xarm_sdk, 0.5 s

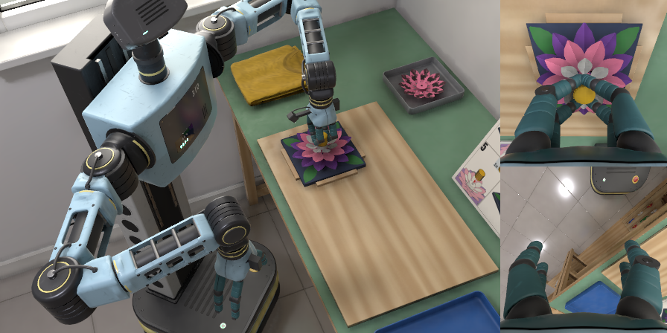R 382 -285 197, 0 0 -100, 0 100 0, 112, tips 19 -66 131, 19 66 131, -19 66 131, -19 -66 131. L 346 247 81, 1 0 -100, -70 72 -1, 0, tips 20 2 128, 19 -6 131, -19 -7 130, -19 9 130. Base. Camera 756 -761 1250, -36 55 -76, 89 44 -10
right.set_servo_cartesian([382.2, -285.4, 197.0, 179.9, -0.1, 180.0])
right.set_gripper_position(850)
right.move_thumb(18.6, -65.8, 131.2)
right.move_index(18.6, 65.7, 131.2)
right.move_middle(-18.6, 65.7, 131.2)
right.move_ring(-18.6, -65.7, 131.2)
left.set_servo_cartesian([346.5, 246.7, 80.5, -179.7, 0.2, -135.8])
left.set_gripper_position(0)
left.move_thumb(19.7, 2.3, 128.3)
left.move_index(18.6, -5.9, 130.8)
left.move_middle(-18.6, -6.8, 129.8)
left.move_ring(-18.6, 8.8, 130.4)
base.move(0.0, 0.0, 0.0)

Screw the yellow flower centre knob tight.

right.set_servo_cartesian([382.0, -285.3, 197.2, 179.9, 0.0, 180.0])
left.set_servo_cartesian([346.5, 246.7, 81.2, -180.0, 0.0, -112.5])
left.set_gripper_position(170)
left.move_thumb(18.6, 20.3, 131.2)
left.move_index(18.6, -19.9, 131.2)
left.move_middle(-18.6, -19.9, 130.9)
left.move_ring(-18.6, 19.5, 131.0)
base.move(0.3, 0.0, 0.0)
